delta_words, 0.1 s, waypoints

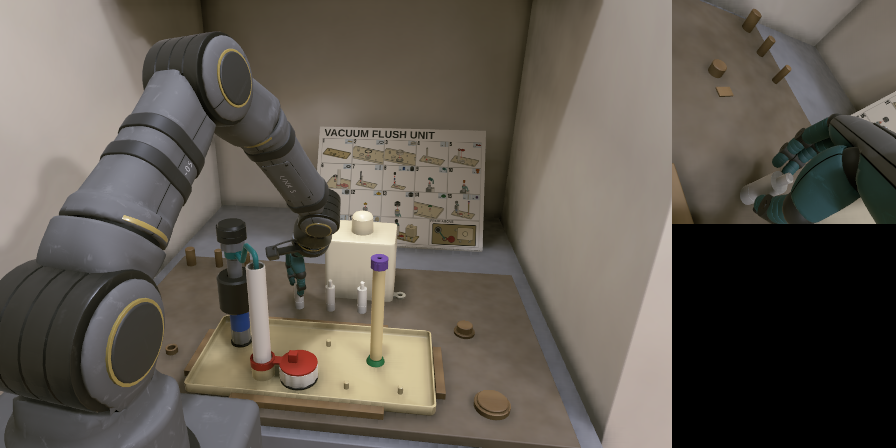R -73 474 799, -1 100 0, -32 0 95, 28, tips 13 19 104, 18 60 105, 4 60 105. Base. Camera 541, 0 40 92, 100 0 0

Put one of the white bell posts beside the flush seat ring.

R left 1 down 2 cw 1 close 12t500506500i500494500m500492500 B500501500
